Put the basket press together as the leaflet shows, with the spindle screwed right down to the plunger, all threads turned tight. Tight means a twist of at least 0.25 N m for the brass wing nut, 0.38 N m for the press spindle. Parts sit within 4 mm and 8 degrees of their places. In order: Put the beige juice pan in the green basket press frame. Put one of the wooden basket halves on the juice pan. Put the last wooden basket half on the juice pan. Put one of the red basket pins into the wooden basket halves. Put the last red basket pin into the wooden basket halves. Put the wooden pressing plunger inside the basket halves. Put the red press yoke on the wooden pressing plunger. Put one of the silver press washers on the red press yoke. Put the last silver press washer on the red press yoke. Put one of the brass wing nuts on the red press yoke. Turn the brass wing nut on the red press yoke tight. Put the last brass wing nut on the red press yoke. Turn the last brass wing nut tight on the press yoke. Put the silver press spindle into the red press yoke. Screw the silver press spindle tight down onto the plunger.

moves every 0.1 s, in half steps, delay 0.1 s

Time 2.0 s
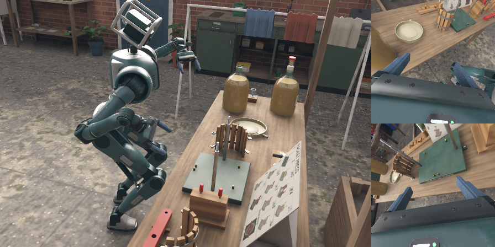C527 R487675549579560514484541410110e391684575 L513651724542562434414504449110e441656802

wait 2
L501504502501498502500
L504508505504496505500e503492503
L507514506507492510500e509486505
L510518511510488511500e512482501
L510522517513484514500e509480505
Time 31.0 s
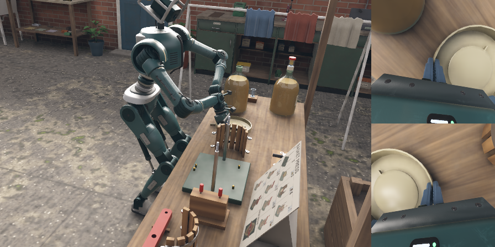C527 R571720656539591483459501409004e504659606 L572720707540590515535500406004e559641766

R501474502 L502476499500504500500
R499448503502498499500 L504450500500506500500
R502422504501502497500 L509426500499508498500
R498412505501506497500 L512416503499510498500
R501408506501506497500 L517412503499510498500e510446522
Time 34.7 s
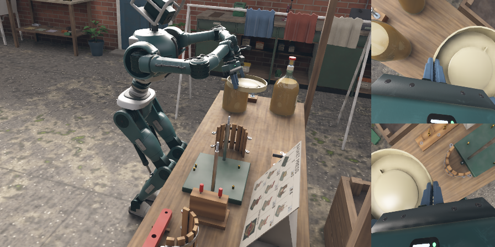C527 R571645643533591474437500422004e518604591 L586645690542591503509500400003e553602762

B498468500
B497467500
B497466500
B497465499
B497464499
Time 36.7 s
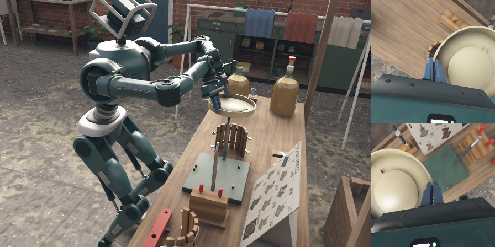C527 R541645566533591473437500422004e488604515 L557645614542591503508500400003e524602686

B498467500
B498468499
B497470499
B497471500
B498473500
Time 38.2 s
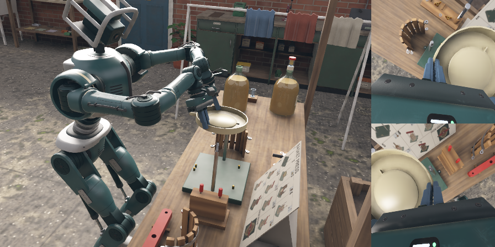C527 R527645530533591473437500422004e473604479 L542645578542591503508500400003e510602650

hold
hold
R498496501500500500500 L498498501500500500500
hold
hold
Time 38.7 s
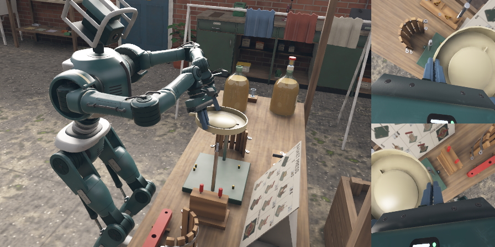C527 R527645529532591473437500423004e473604478 L542645577542591504508500400003e510602649

hold
hold
R507518510500496496500 L506518508500502496500
R512540516501496493500 L511540515499502494500
R509562515 L509562514
R507574510500498496500 L504574509498502496500
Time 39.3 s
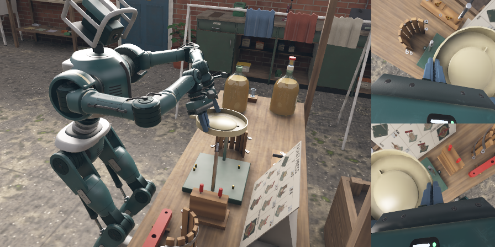C527 R528649531534590473437500423004e474607480 L543649578544590503509500400003e509604650

R503586505499498494500 L501586502
R501588502 L500588500498502496500
R501590502 L499590498e500538496
R501590502500496496500 L499590498499502498500e500538491
R499590503 L499590498e500538491
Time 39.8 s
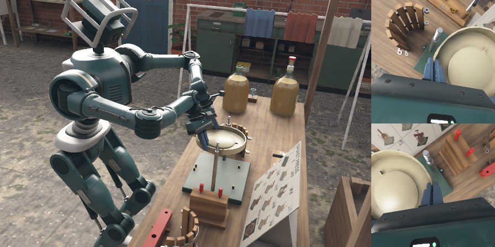C527 R529673532536589472436501423003e474619481 L544673580546589503509499400003e509615651

R501588502502498495500 L499588498498502496500e498540492
R505580502501498493500 L505578496e498536492
R509570500 L508572494497502495500
R509564500500496496500 L508566494
R510554502500496496500 L508554494498502496500
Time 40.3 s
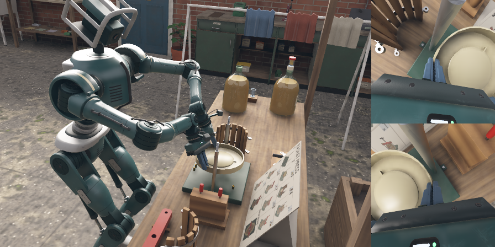C527 R531696531538588471436502423004e473631484 L546696579548587503509498400003e509626648

R507538501502498495500 L505538496498504496500
R503522503502498495500 L503522497
R502506504 L501508497497502499500
R502498504501496497500
R502496504
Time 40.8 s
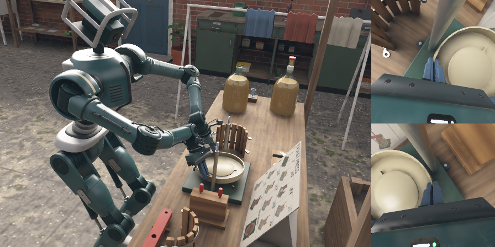C527 R532706531540587471436503423004e472636486 L547706579550586502509498400003e508631646

hold
hold
R500504504 L498504496499502498500
R500512504500498496500 L497512497498502496500
R498514505 L496514495
R497510503 L496512495
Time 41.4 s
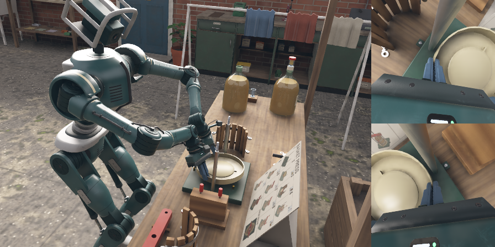C527 R532708531541586470437503423003e472637487 L547708579551586503509497400003e508632646

R495504504 L494506496
R494500507 L493502499
R496500506503496501500 L493500499499502503500
R498502505504496505500 L495500498501502506500
R500502504505496506500 L498502496502504508500
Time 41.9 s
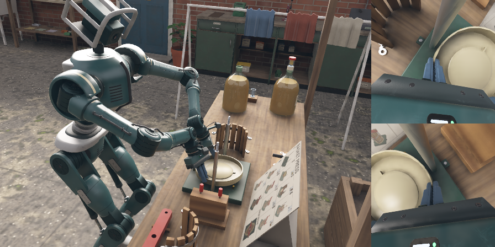C527 R531711531541586470437503423003e472638487 L546711579551586503510497400003e508634646

R502502504505498506500 L500504496502504508500
R502504504 L500506496500502504500
R502506504 L500506496e503494497
L498504496e503496497
R500500504 L498500496
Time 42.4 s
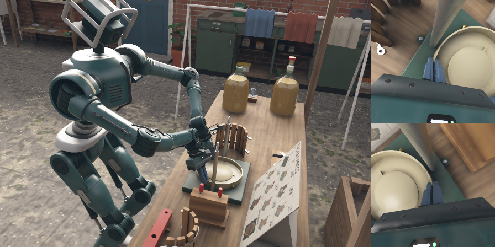C527 R532713531536589472436501423003e472639488 L547713579546589504509499400003e508634644

L498500496498502501500
hold
hold
R502500504502496499516 L498500496498502501517
hold
hold
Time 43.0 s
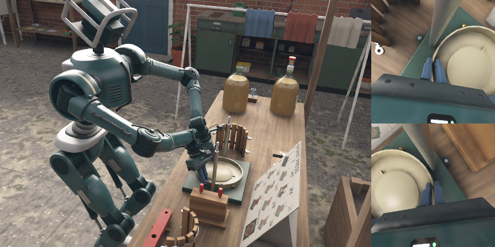C527 R532713531536589473437502422012e472639488 L546713578546589503509499400013e508634643

hold
L501500502
R500500500
hold
hold
R500470500 L500470500
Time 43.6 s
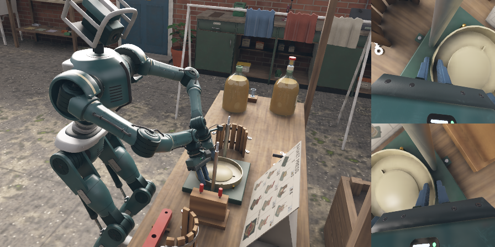C527 R532713531537589473438502422019e471639487 L546713579546589503509499400020e508633644

R499438498500496500500 L499440503
R497414495500484500500e504446465 L496422515
R495402494500472500518 L492416530503500501500
R486402480499468503500 L490416549503500503500
R477412464499468503500 L484426560
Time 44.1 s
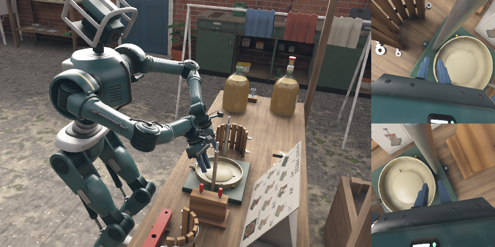C527 R531693530541589479450502413029e472629480 L545695583546589503508500400020e508626650

R468426449501468502500 L483430567502502504500
R457442436501466502500 L481434573
R448462425501466502500 L480436575503500503500
R445478420501466502500e413472412 L481440577503500503500
R448492416501468502500 L481442577503500503500
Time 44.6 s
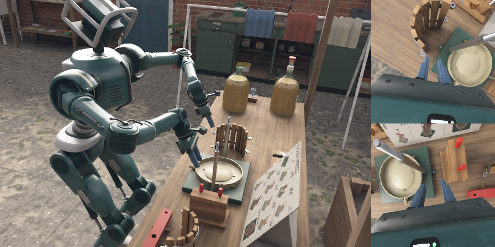C527 R520677514544589493480502402037e458617457 L540676602544590504507501400020e498616669

R453496412500468500500 L479442578503500503500e438472562
R458498409498466501500 L481440577503500503500
R465500406499466503500 L482440579502500504500
R477500403501466502500 L480444580502502504500
R487498400500466500500 L482442579503502503500
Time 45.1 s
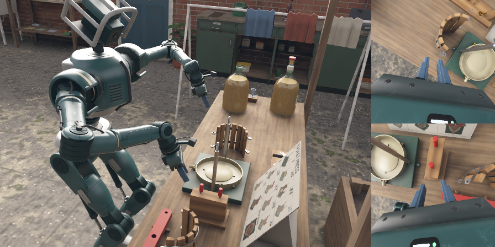C527 R508676489544590506511501401037e430613439 L534660624542591505506503400020e480610686

R494498401498466501500 L480442575503500503500
R499498399498466501500 L481446573
R507498400498466501500 L486460555502500504500
R513498399498466501500 L493474536
R517498399498466501500 L498488519
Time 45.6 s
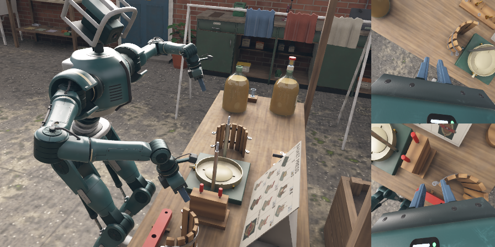C527 R508675461539590519541501409037e414612435 L529646642540592506505505400020e461610695

R520498400500466500500
R519500403500466500500
R521498407497466499500
R515498427497474499500
R509500452497484499500
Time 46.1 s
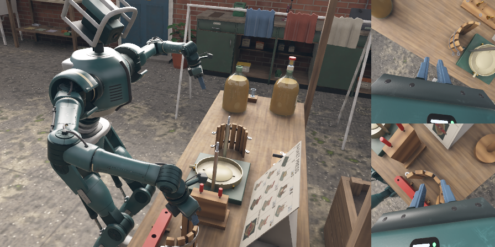C527 R513675435532590530567501426037e422615437 L528645643540592507505505400020e460610696

R504500476497492499500
hold
hold
R499500498
hold
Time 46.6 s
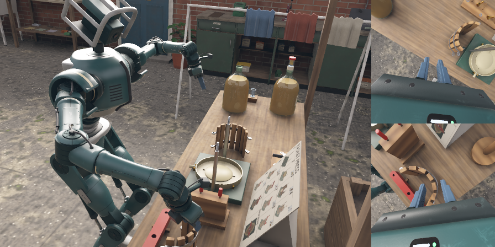C527 R514675431530590531571500430037e427616438 L528646643540592507505505400020e460610696

hold
hold
R497524499499502503500
R495550498
R496560500
R497552499
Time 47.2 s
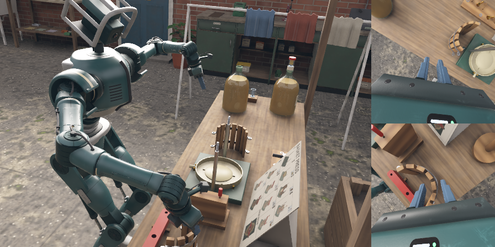C527 R513680431530591530570500429037e427617438 L528646643540592507505505400020e460610696

R500538500
R500524500
R500512500
hold
hold
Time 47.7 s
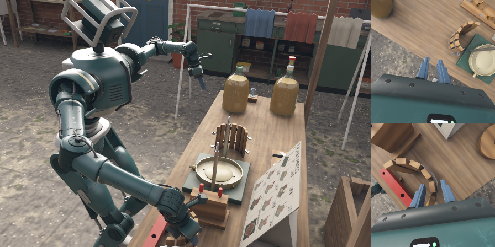C527 R513689430530591530570500429037e428621439 L528646643540592507505505400020e460610696

R500498500500502500462
hold
hold
hold
hold
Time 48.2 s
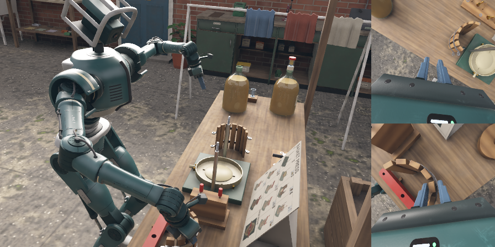C527 R513689430530591530570500428020e428621439 L528646643540592507505505400020e460610696

hold
R500498500
R500482500e498484496
R500466500
R503464501
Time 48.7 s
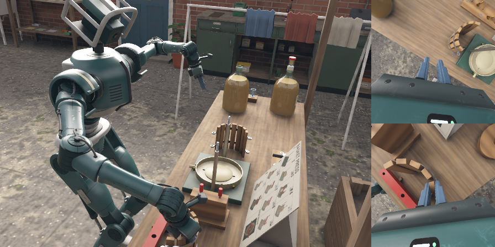C527 R513688430530591529570500428012e428620439 L528646643540592507505505400020e460611696

R500474500
R500486500
hold
hold
hold
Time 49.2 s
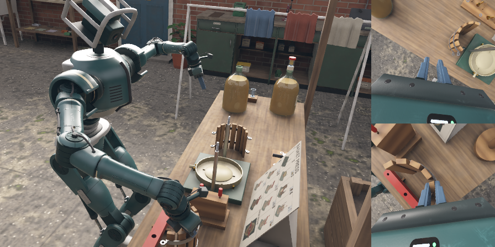C527 R513683430530591529570500428012e427617438 L528646643540592507505505400020e460611696

R501468502502508499500
R503436505502518499500
R505412515502524499500
R507406530501528502500
R511406543500530500500
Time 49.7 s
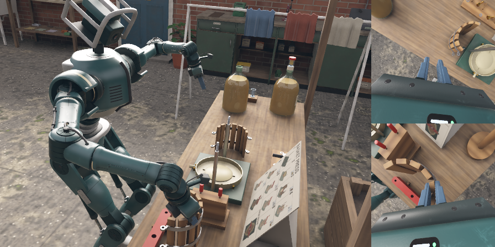C527 R514669433534591525559500419012e423613437 L528646643540592507505505400020e460611696

R514412553502532499500
R517420565503532501500
R518430573503530501500
R518438582502530499500
R517446585502530499500e519468509
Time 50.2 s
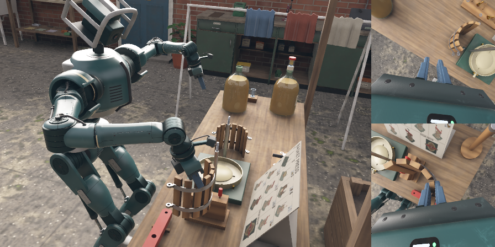C527 R518648450539591514532500405012e421605437 L528646643539592507505505400020e460611696

R519450588502530499500e533464514
R521454589502530499500
R520456590502530499500
R520456590503530501500
R520454590502530499500
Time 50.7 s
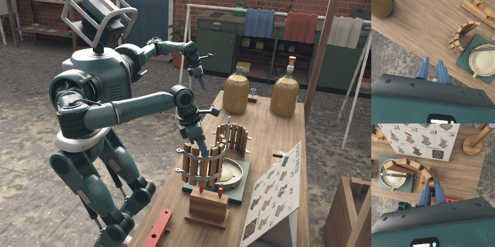C527 R523635474542591502504500400012e431596441 L528646643540592507505505400020e460611696

R520456590502530499500
R518456591502532499500e562452553
R518456591500530500500e562448562
R518456591499530498500
R519456588501530497500
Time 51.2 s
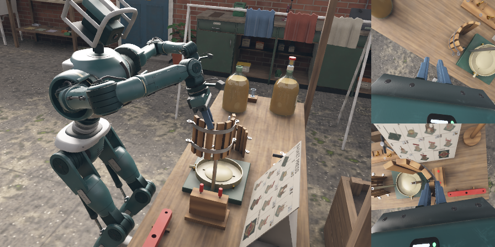C527 R528624499540591490476500403012e448584454 L528646643540592507505505400020e460611696

R518458591501530497500
R519462593501530497500
R520472596501530497500
R520486595501530497500
R515518584502530499500
